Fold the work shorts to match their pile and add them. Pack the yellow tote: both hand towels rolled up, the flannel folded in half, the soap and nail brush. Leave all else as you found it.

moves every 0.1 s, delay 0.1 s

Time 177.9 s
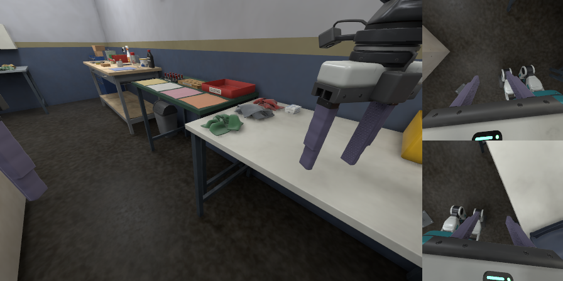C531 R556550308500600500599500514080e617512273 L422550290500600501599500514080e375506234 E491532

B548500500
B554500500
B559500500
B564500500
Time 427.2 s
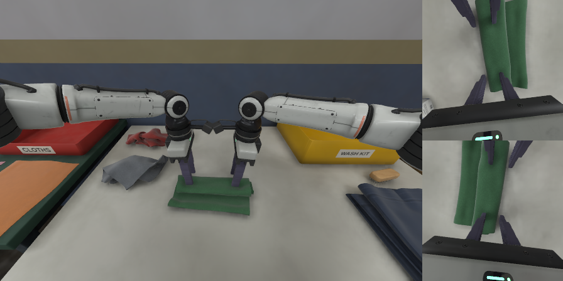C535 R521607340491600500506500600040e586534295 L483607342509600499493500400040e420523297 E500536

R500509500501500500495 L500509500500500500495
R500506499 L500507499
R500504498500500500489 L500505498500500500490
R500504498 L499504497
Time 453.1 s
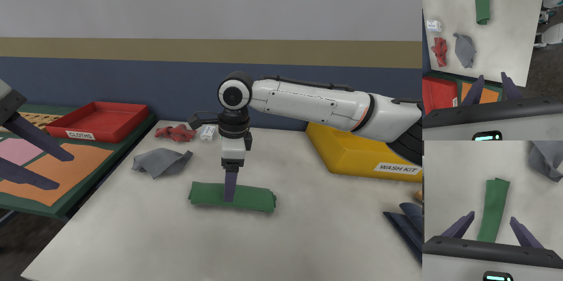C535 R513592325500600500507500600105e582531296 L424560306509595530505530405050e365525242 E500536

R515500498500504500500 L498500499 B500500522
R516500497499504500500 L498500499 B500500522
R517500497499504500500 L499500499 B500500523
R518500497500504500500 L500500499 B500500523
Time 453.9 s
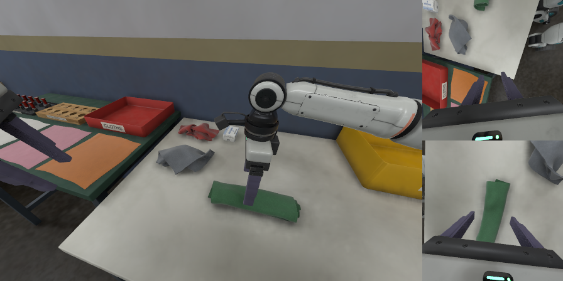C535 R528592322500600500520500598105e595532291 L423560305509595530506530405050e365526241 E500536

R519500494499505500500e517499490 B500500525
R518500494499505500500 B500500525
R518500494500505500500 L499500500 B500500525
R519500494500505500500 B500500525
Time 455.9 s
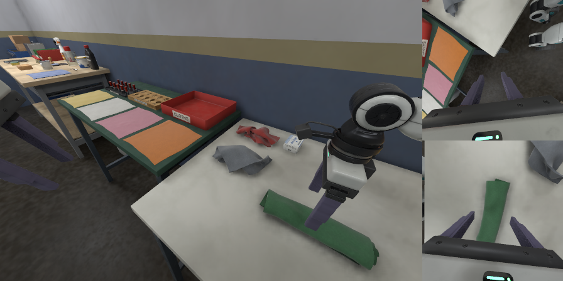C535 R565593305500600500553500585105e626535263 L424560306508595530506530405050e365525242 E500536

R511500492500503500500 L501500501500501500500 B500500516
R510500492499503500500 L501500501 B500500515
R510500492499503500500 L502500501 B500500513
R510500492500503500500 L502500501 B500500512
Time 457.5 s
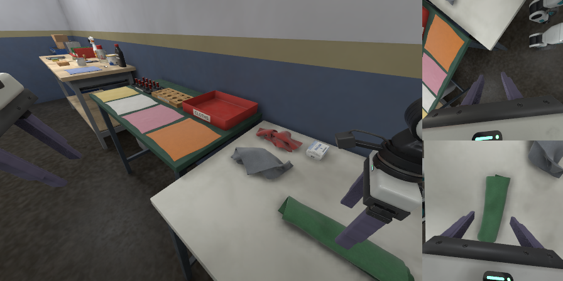C535 R577592296500600500563500577105e633537247 L427560308509595530503530405050e366523244 E500536

hold
hold
L500500500 E499500
E487500
E462500
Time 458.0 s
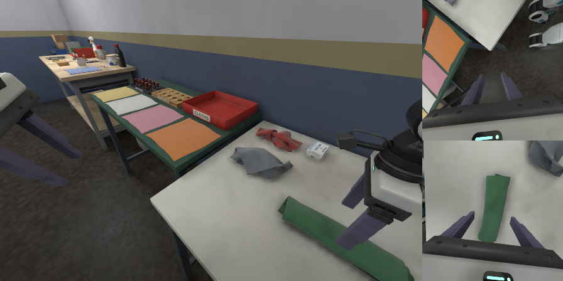C535 R578592295500600500564500577105e633537246 L427560308509595530502530404050e366523244 E500536

E429500
E397500
E374500
E363500
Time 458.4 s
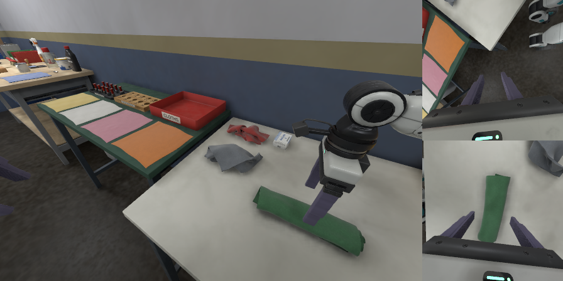C535 R559592313500600500543500590105e625537279 L409560288501595531526530408050e366523211 E486536

E367500
E384500
E413500
E449500
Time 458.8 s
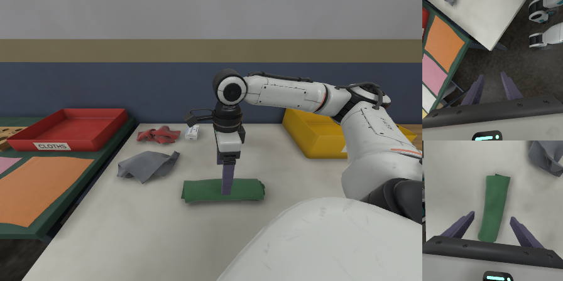C535 R503592331500600500487500599105e577537339 L391560230484595527572530437050e397523142 E453536

hold
hold
hold
hold
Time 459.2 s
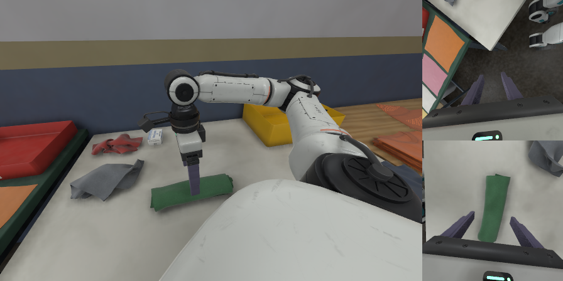C535 R485592330500600500470500595105e556537350 L392560211480595524581530450050e413523125 E443536

hold
hold
R500508500498500505503
R500516501497500510495
R501519501496499513500
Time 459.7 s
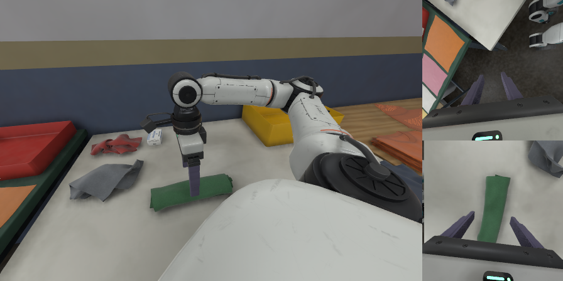C535 R485595330495600498470501595105e559538350 L393560211480595524582530450050e414523125 E443536

R500518501496499512500
R500515500498500507500
R500513500499500503500
R500513500
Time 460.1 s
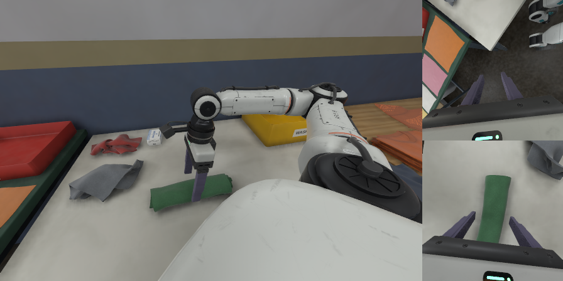C535 R485602330482598494469500595100e571540345 L392560211480595524582530450050e413523125 E443536

R501513500
R500513500
R500513500
R500513500
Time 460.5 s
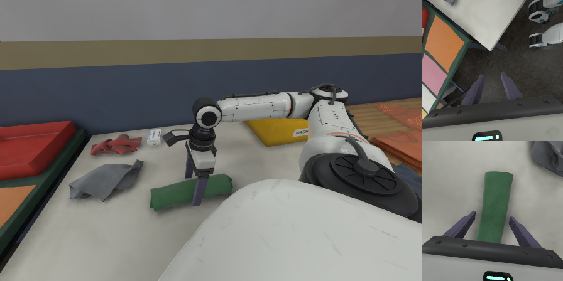C535 R485608330481598493469500595100e572541344 L392560210480595524582530450050e413523125 E443536

R500512500
R500507500
hold
hold
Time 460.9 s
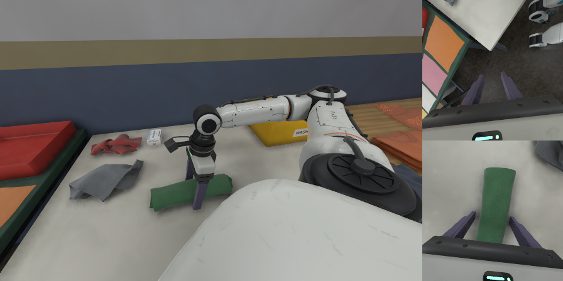C535 R485612330481598494469500595100e572541345 L392560211480595524582530450050e413523125 E443536

R500500500500500500490
hold
hold
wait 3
R500500500500500500491
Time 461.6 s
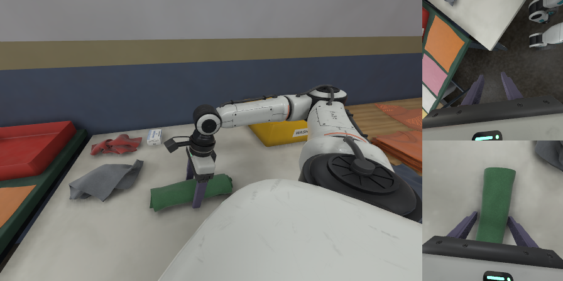C535 R485612330481598494469500595090e572541345 L392560211480595524582530450050e413523125 E443536

hold
R500500500500500500490
hold
R500500500500500500490
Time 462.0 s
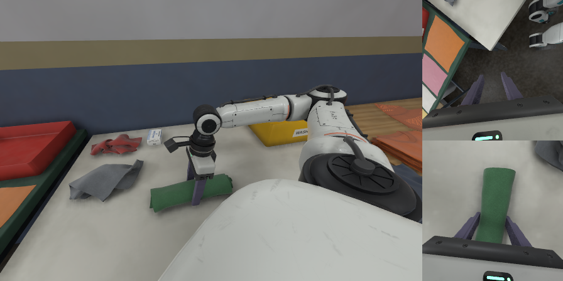C535 R485612331481598494469500595071e572541345 L392560211480595524582530450050e413523125 E443536

hold
hold
hold
R500500500500500500490
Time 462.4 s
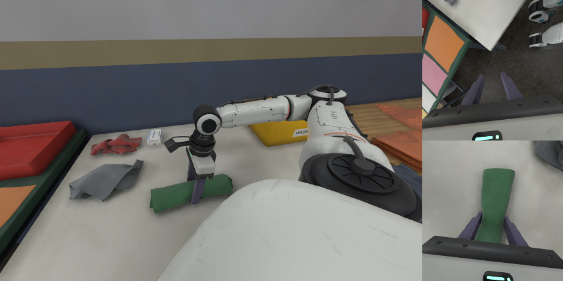C535 R485612331481598494469500595061e572541345 L392560211480595524582530450050e413523125 E443536

hold
hold
hold
R500500500500500500490
hold
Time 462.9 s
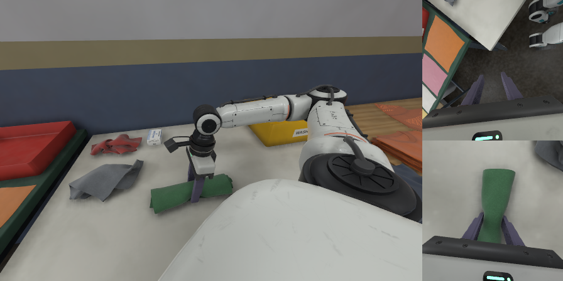C535 R485612331481598494469500595042e572541345 L392560211480595524582530450050e413523125 E443536

hold
hold
R500500500500500500490
hold
R500500500500500500490
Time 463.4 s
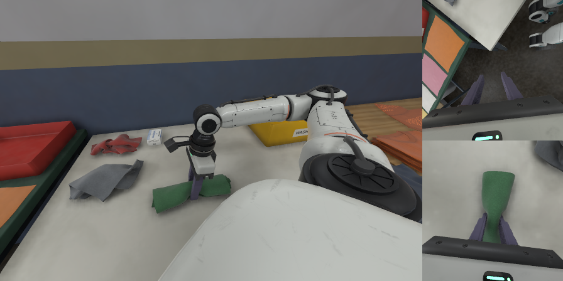C535 R485612331481598494469500595032e572541345 L392560211480595524582530450050e413523125 E443536

hold
hold
R500500500
hold
R500499500
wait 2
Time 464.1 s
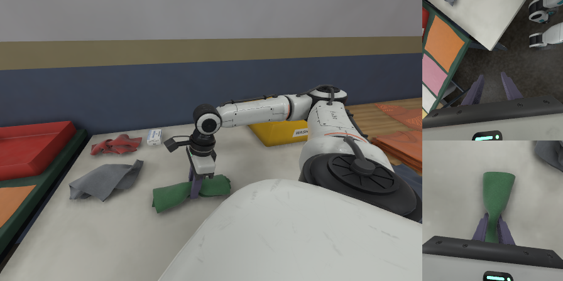C535 R485611330481598494469500595024e572541345 L392560211480595524582530450050e413523125 E443536

hold
hold
R500500500500500500497
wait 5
R500501500500500500496
hold
R500501500500500500495
hold
R500495501
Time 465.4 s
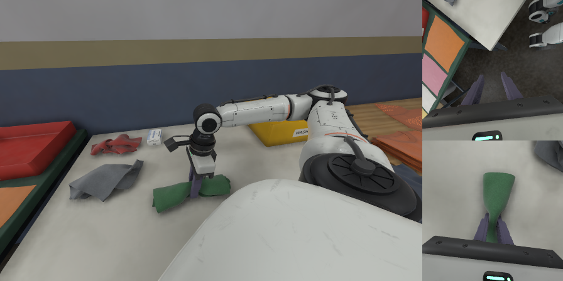C535 R485611330481598494469500595021e572541345 L392560211480595524582530450050e413523125 E443536

R501487502500501500500
R502481503500502500500
R502479503500502500500
R502478504
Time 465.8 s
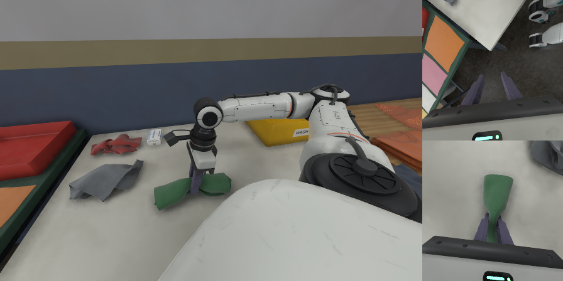C535 R485606331481598494470500595020e573541344 L392560210480595524582530450050e413523125 E443536

R502478504500502500500
R502479503
R502479503500502499500
R505478508500505500500
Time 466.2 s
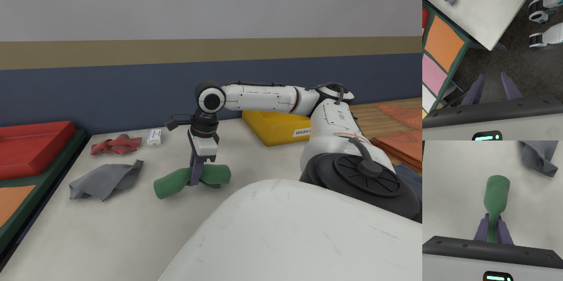C535 R486597333480598495472500596020e574540344 L392560211480595524582530450050e413523125 E443536

R510476516500509502500
R514475521499513503500
R515474523500514503500
R514474524500514503500
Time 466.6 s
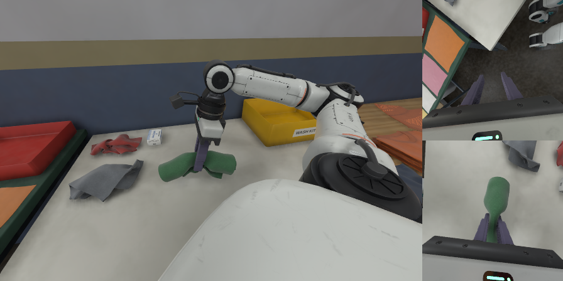C535 R490586339478597497485500599020e578539341 L392560211480595524582530450050e413523125 E443536

R514475523500514503500
R515475523500514503500
R515474524500514503500
R512480518500511502500e504503498
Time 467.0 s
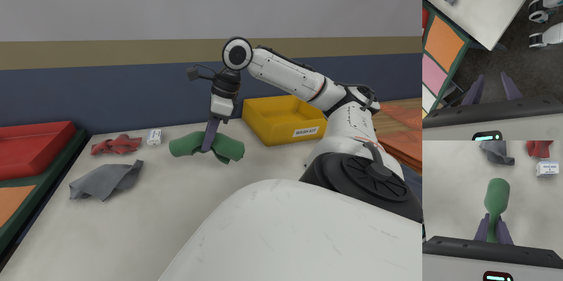C535 R497575349472596502505500600020e584540337 L392560211480595524582530450050e413523125 E443536

R506491509e501503500
R501499502e500501501
Re500500501
hold
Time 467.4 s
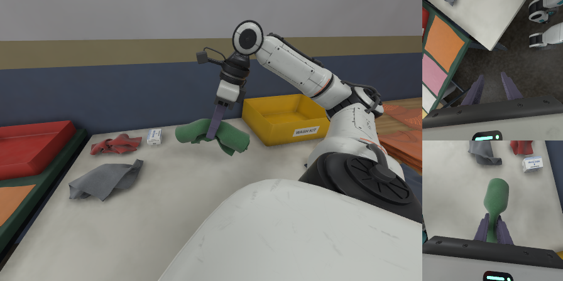C535 R500570354471596504515500599020e585540336 L392560210480595524582530450050e413523125 E443536

R500500500500501500500
hold
hold
hold
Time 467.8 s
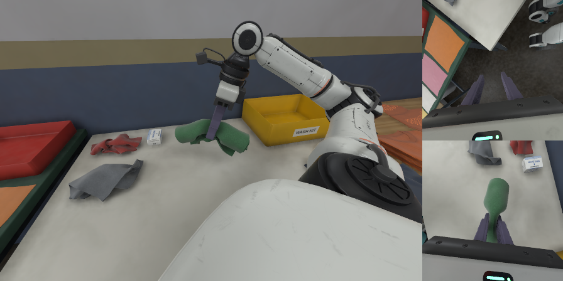C535 R500570354471596505515500599020e585540336 L392560211480595524582530450050e413523125 E443536

hold
hold
hold
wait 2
R512496514500506500500
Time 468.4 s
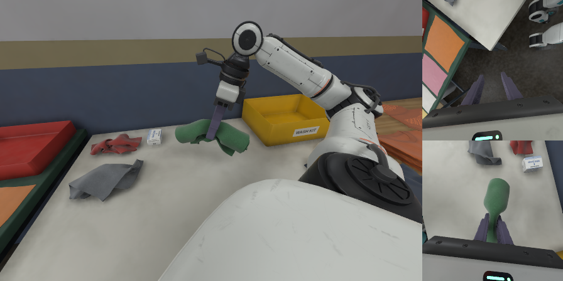C535 R500570354471596505515500599020e585540336 L392560210480595524582530450050e413523125 E443536

R525493529500512501500
R530492534501515501500
R530493534501515501500e510505492 Le500500499
R530493533501515501500e507505493
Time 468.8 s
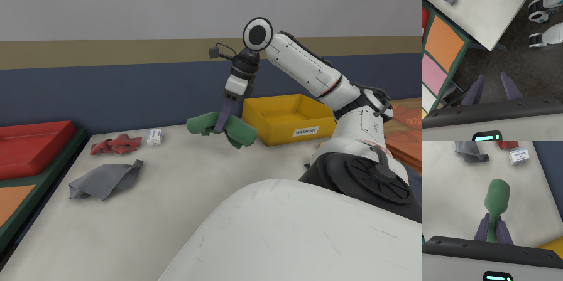C535 R508567363471595509529500596020e588541333 L392560210480595524582530450050e413523125 E443536

R530492534501514501500e507503494
R530492534501514500500e503501497
R530493533501515500500
R529492533501515501500
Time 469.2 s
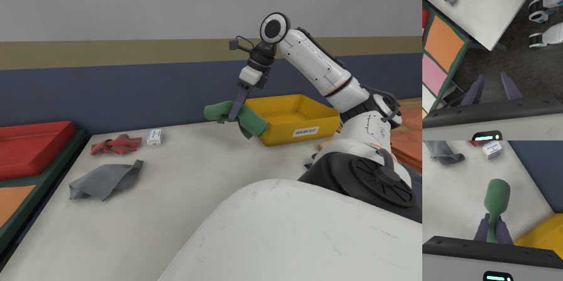C535 R522564378472595515549500587020e591543331 L392560210480595524582530450050e413523125 E443536

R530492533501515501500
R530492534501515500500
R530493534501515500500
R530497532501515500500
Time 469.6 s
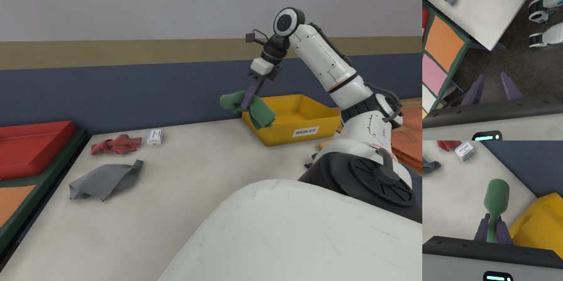C535 R535561392474594522567501575020e591542331 L392560211480595524582530450050e413523125 E443536

R530501531500514499500
R529503531500514499500
R529503531500515499500
R529503532500515498500
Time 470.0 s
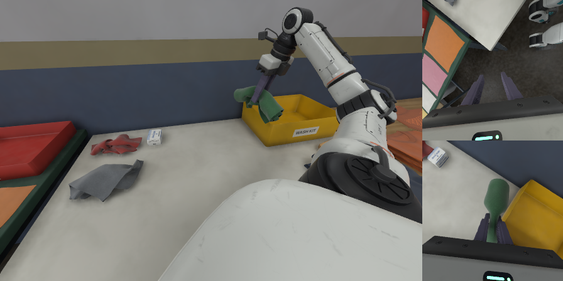C535 R549561406480594526581501559020e589541333 L392560210480595524582530450050e413523125 E443536

R529503532500515498500
R529503532500515499500
R530502532500515499500
R529502532500515498500
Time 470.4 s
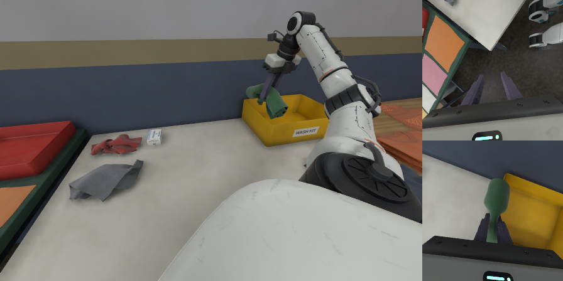C535 R562563419487595528592501540020e583539338 L392560210480595524582530450050e413523125 E443536

R527502529500514498500
R516501518500509499500
R505500507
hold
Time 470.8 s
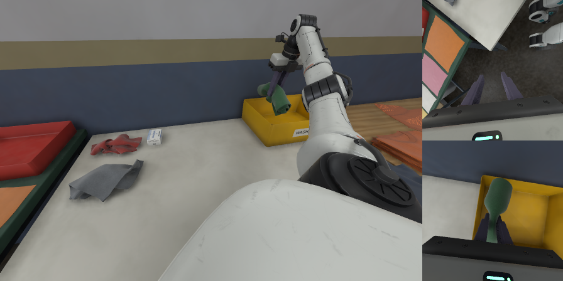C535 R572564429492596528597502523020e571535345 L392560210480595524582530450050e413523125 E443536

hold
R500499501501500499500
hold
hold
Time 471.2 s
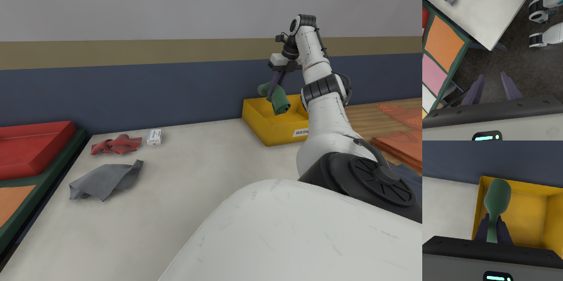C535 R573564430493596529597500523020e571535345 L392560210480595524582530450050e413523125 E443536

hold
hold
hold
hold
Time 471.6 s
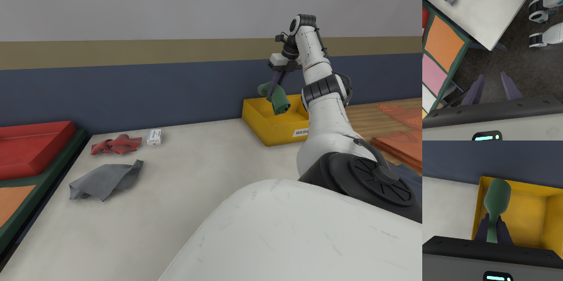C535 R573564430493595529597500523020e571535345 L392560210480595524582530450050e413523125 E443536

hold
hold
hold
hold
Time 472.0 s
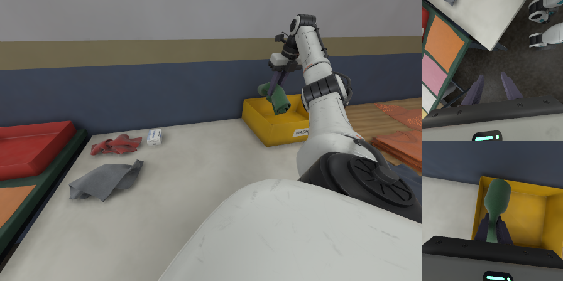C535 R573564430493595529597500523020e571535345 L392560211480595524582530450050e413523125 E443536

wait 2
R500502500
R498511500498501499500
R497522500497501499500
R496527501497500500500
R497527501497500500500
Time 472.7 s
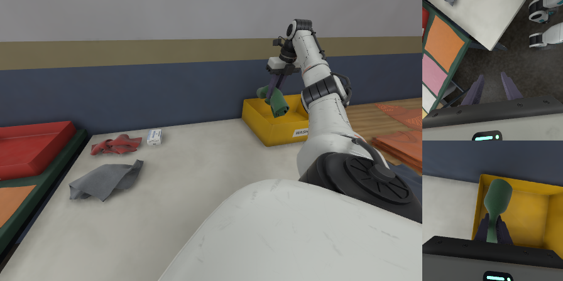C535 R572569430494596527597500522020e572536345 L392560210480595524582530450050e413523125 E443536

R496526501497500499500
R496527501497501499500
R497527501497501499500
R497526500497500500500
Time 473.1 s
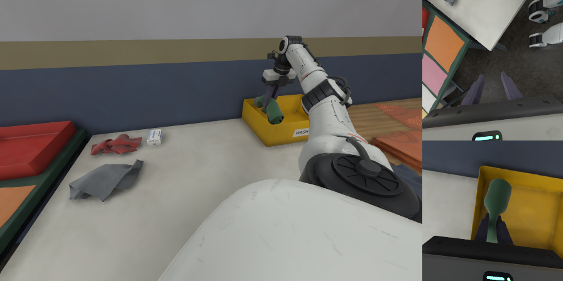C535 R570581431495597522597500522020e572538344 L392560211480595524582530450050e413523125 E443536

R497522501498500500500
R499518501
R500516500
R501516500
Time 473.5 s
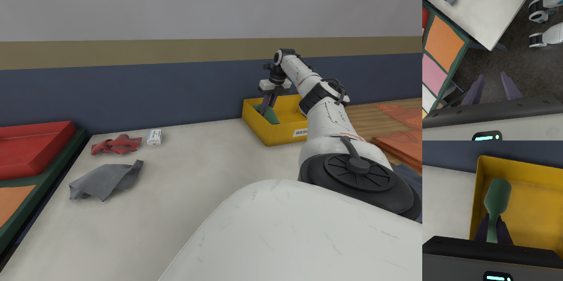C535 R569591431496598519597500522020e572539345 L392560210480595524582530450050e413523125 E443536

R501516501
R500516501
R502515501
R503513501
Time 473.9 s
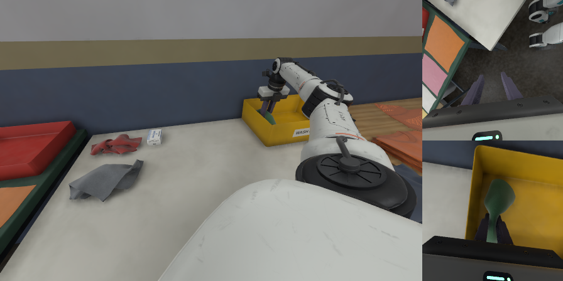C535 R569598432496598519597500522020e573540344 L392560210480595524582530450050e413523125 E443536

R503512501
R503513500
R504513501
R504512501
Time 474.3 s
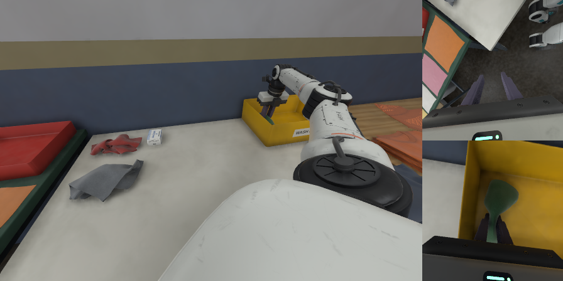C535 R571604432496598519597500522020e574541344 L392560210480595524582530450050e413523125 E443536

R503513500
R503512501
R503507501
hold
